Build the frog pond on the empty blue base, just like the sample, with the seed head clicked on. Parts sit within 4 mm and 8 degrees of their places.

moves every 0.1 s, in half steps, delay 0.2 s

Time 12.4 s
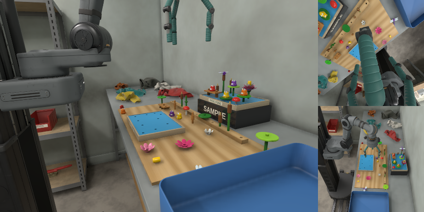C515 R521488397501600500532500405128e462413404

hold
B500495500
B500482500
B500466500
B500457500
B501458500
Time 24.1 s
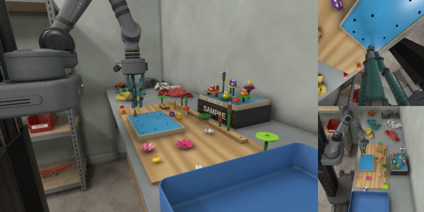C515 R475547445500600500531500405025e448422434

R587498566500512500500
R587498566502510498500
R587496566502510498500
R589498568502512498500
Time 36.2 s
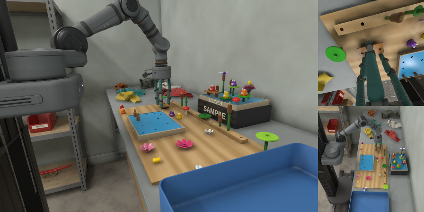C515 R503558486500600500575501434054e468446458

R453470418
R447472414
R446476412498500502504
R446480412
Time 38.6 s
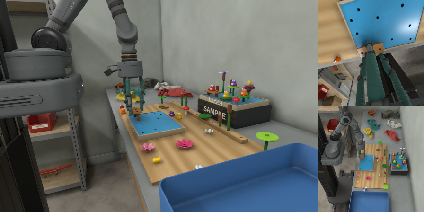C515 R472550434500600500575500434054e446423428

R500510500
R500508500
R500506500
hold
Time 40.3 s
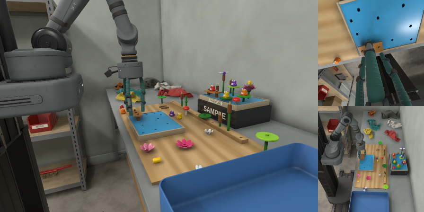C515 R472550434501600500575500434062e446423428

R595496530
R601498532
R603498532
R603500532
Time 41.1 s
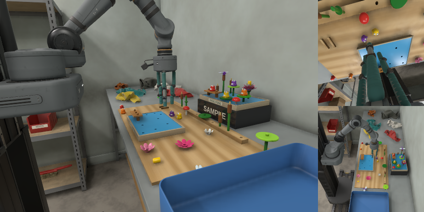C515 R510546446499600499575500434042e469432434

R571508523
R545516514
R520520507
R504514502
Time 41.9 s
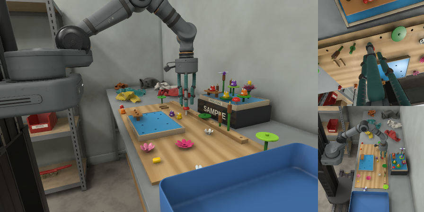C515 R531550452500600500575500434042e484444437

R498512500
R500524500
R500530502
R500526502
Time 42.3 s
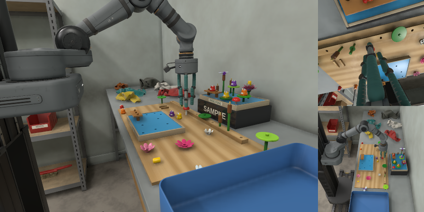C515 R531551452500600500575500434042e484444437

R500514500
hold
hold
R498500500500500500482
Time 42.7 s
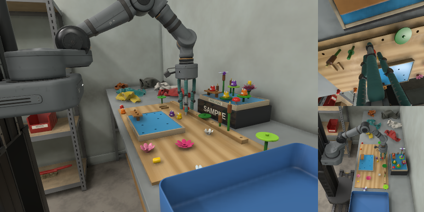C515 R531556452500600500575500434042e486447438

hold
hold
hold
hold
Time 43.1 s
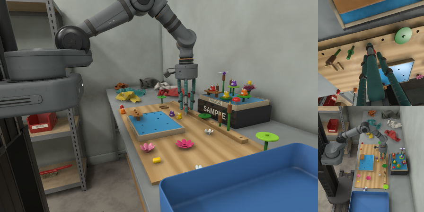C515 R531556452500600500575500434035e486447438

hold
R500500500500500500492
hold
hold
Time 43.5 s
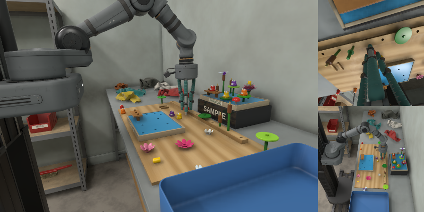C515 R531556452500600500575500434029e486447438

hold
hold
R500500500500500500504
hold
hold
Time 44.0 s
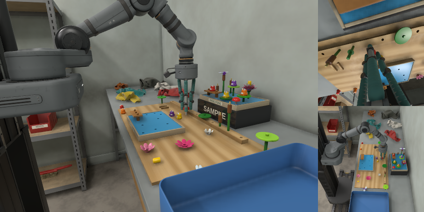C515 R531556452500600500575500434029e486447438

R498486498
R494474492
R477466473
R462466452
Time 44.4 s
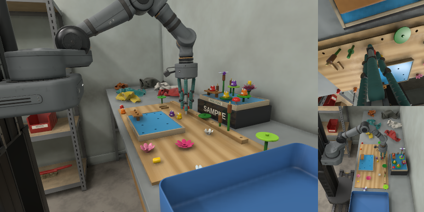C515 R531554452501600500575500434029e485446438

R449466436
R439468427
R435472423
R433478419
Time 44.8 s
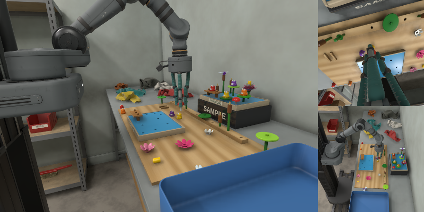C515 R522547441501600501575500434029e478437432

R433488419
R433496419e462476460
R433502417e462482460
R433506417
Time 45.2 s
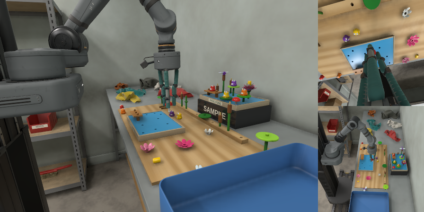C515 R507543424501600501575499434029e467427422

R433508419
R435512421
R443514430
R454516444
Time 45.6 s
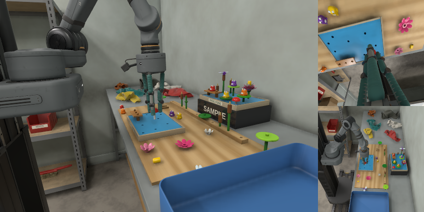C515 R493544406501600501575499434029e459423413

R471520465
R489524484500500502500
R498516494
R500506498
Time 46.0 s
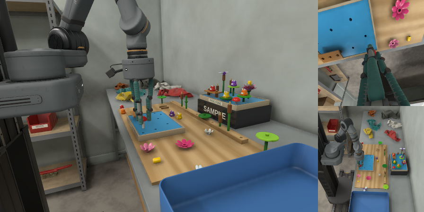C515 R484548396501600500575500434029e458422406

hold
hold
hold
R500502498
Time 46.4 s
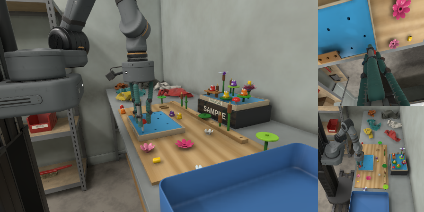C515 R484550395500600500575500434029e459423405

R500506496
R500508498
R500508500
R500508500
R500510500
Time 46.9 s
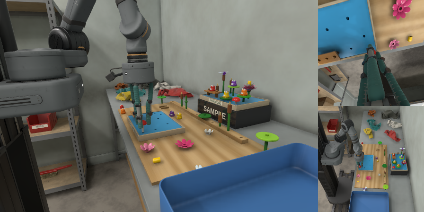C515 R484551395500600500575500434029e460424404

R500510500
R500508500
R500508500
R500508500
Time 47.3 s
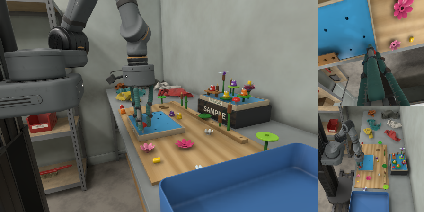C515 R484553395500600500575500434029e462425404

R500510500
R500508500
R500504500
hold
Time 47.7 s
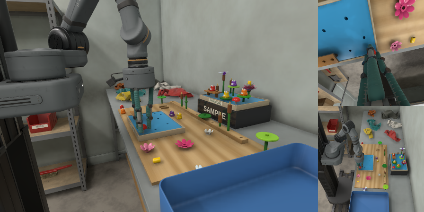C515 R484555395500600500575500434029e463427403

hold
R500500500500500500510
R500500500500500500508
hold
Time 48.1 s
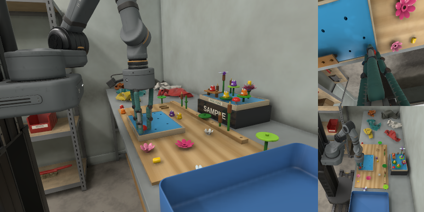C515 R484555395500600500575500434029e463427403

hold
hold
hold
R500486500
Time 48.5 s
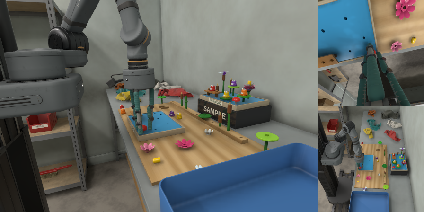C515 R484555395500600500575500434037e463427403

R502472502500500500529
R518466511
R539470522
R567484535
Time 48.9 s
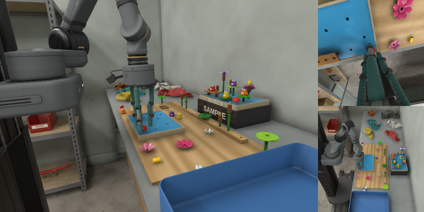C515 R485551395500600500575500434040e461425404

R582496543500502502500
R590502548500502500500
R592502550500502498500e547528528
R592502552e549536528
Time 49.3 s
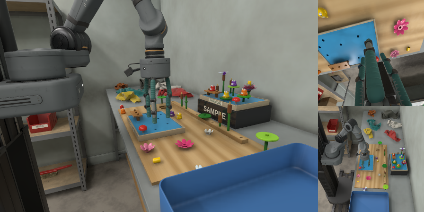C515 R500548403499600500575500434066e466425409

R592502550502502498500
R592502550
R592502550
R594502550500502498500
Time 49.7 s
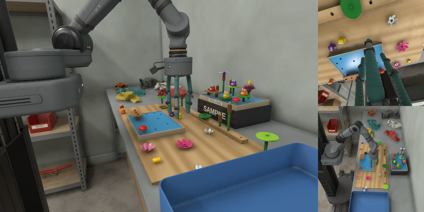C515 R520548414499600500574500432066e477432416

R590502548
R580504543
R565508535
R541516522502500496500
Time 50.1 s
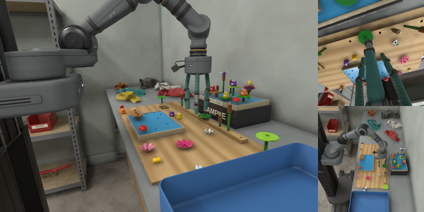C515 R539549425499600499573500432066e490440421

R520522509
R506516502
hold
hold
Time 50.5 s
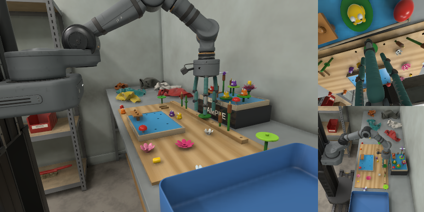C515 R547552429500600499573500432066e497447423

hold
R500512498
R502522498500502500500
R502526498
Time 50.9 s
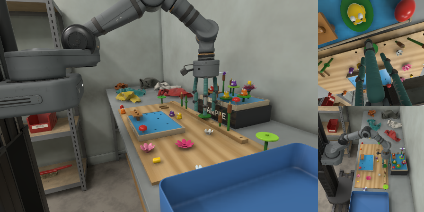C515 R547552429500600500573500432066e497447423

R502522498
R498514500
hold
hold
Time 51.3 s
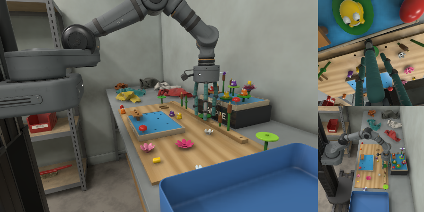C515 R547558429500600500572500431066e499450423

R500500500500500500481
hold
hold
hold
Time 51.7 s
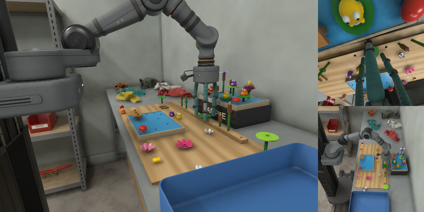C515 R547558429500600500572500431064e499450423

hold
hold
R500498500500500500493
R500498500500500500504
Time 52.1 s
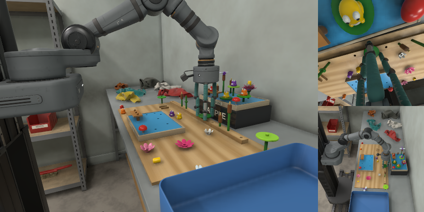C515 R547558429500600500572500431052e499450423

R500500500
hold
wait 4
R500484500
R496468498
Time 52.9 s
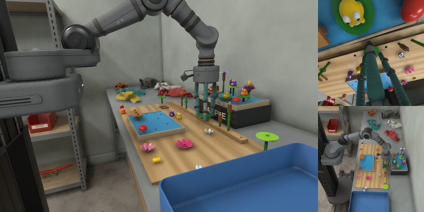C515 R547558429500600500572500431052e499450423

R472464493e468470499
R443470486500498500500
R415478482
R399486478500498502500
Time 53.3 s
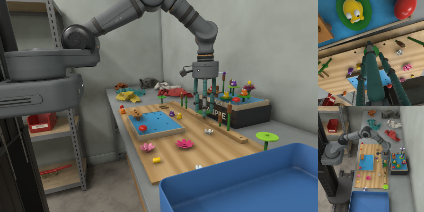C515 R545553428501600500572500431052e495446422

R391494475
R389494473
R389494475498498502500
R389496475
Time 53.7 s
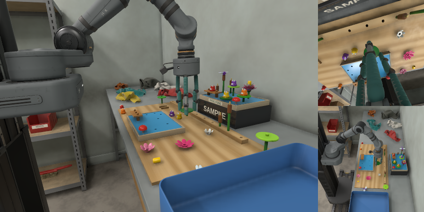C515 R524549423502600501573499432052e480435421

R391498475498498504500e434472491
R393498476500498504500e436476489
R401500478500498504500e442478488
R419502481
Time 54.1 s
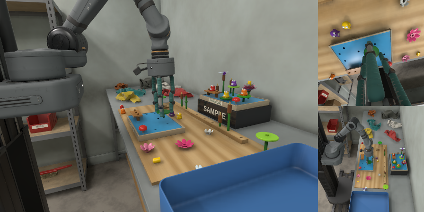C515 R500548418502600500574499433052e465427419

R448514488498498502500
R476524495
R492518498498500502500
hold
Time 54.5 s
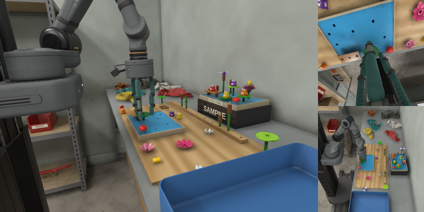C515 R483549414501600501575499434052e455423416

hold
hold
R502502502
R502504502
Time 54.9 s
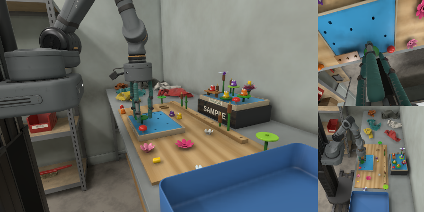C515 R482552414500600500575499434052e456425416

R500506502
R500508500
R500510500
R500510500
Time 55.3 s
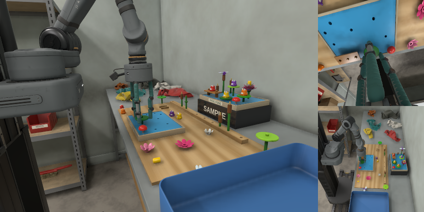C515 R482552414500600500575499434052e457425416

R500508500
R500510500
R500510500
R500508500
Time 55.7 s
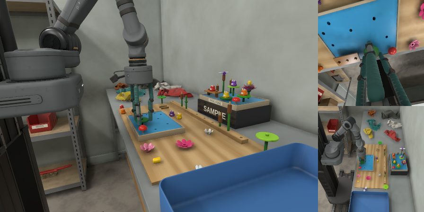C515 R482554414500600500575499434052e459426416

R500508500
R500508500
hold
R500502500
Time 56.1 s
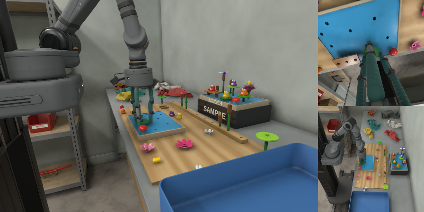C515 R482556414500600500575500434052e460428416

hold
hold
R500500500500500500510
R500500500500500500509
hold
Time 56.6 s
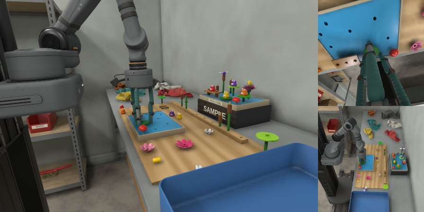C515 R482557414500600500575499434052e461428416

hold
hold
hold
R500482500
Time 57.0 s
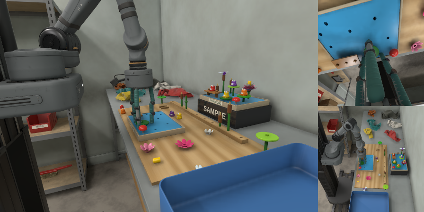C515 R482557414500600500575499434061e461428416

R500462502500500500505
R503442514
R507434534
R515446565
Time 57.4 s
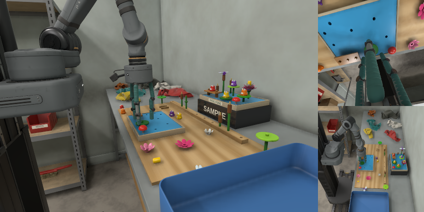C515 R482552414501600500575499434065e458426416

R520468593
R524488609
R525498615
R525502613
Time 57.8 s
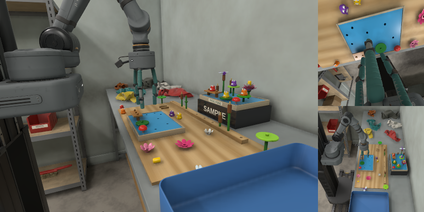C515 R486541430501600499575499434066e450421424

R525502615
R525502615
R525502617
R525502615e514536557
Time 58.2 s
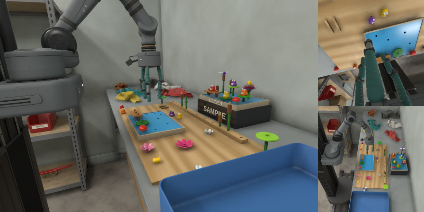C515 R491541455500600499575499434066e453425437

R525502615e516544559
R523500615
R525502615
R527502615
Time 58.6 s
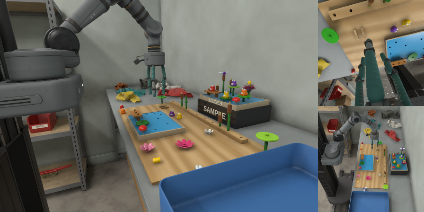C515 R496541479500600499575499434066e457433450

R525504611
R522514599
R519528581
R512534551
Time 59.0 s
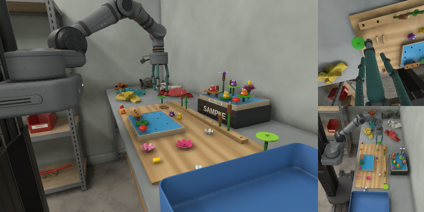C515 R501542503500600499575499434066e463445463

R507532522
R504520506504500498500
hold
hold
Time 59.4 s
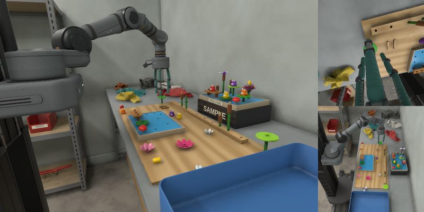C515 R504548512500600499575500434066e467456470

hold
R500512500
R498522502
R498526502
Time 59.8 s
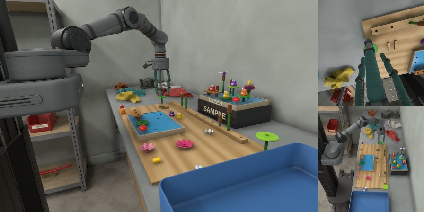C515 R504548512501600501575500434066e467456470

R500522502
R500514500
hold
hold
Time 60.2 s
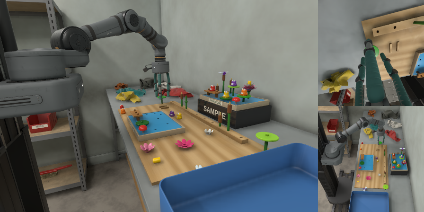C515 R503554512500600500575500434066e467458471

R500498500500500500482
hold
R500500500
hold
hold
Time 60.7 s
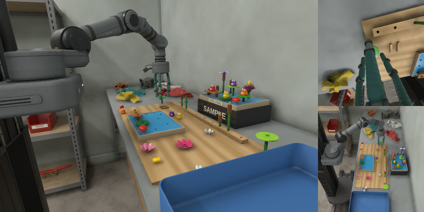C515 R503554512500600500575500434062e467458471

R500500500500500500492
hold
hold
R500500500500500500504
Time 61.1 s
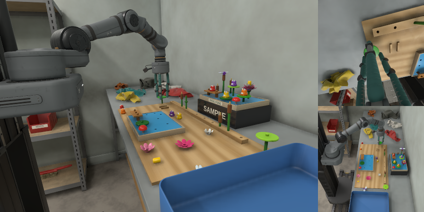C515 R503554512500600500575500434052e467458471

hold
hold
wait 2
R498486494
R499472482
